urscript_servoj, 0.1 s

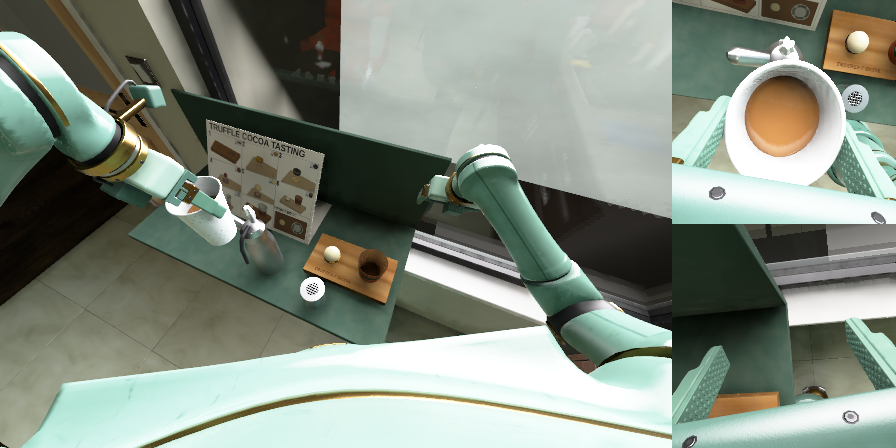R joints 18 35 -16 124 70 -132 -82, 437 -314 221, 43 -17 -89, -38 -92 -1, 96. L joints 62 50 -42 134 131 -136 -91, 369 199 373, 26 -17 -95, -55 -84 0, 80. Torso joints 495. Base. Head -6 55. Camera 97 -7 661, 57 -6 -82, -10 -99 0
servoj([0.3062, 0.6166, -0.2867, 2.1558, 1.2221, -2.3074, -1.4273]) # right
rq_move(33) # right
servoj([1.0745, 0.8717, -0.7306, 2.3406, 2.2785, -2.3719, -1.5835]) # left
rq_move(69) # left
set_torso([0.495])
set_base([0.000, 0.000, 0.0000])
set_head([-0.1048, 0.9610])

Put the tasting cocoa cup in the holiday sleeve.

servoj([0.3049, 0.6169, -0.2863, 2.1554, 1.2206, -2.3043, -1.4294]) # right
servoj([1.0766, 0.7431, -0.8334, 2.3470, 2.1818, -2.3726, -1.5194]) # left
rq_move(75) # left
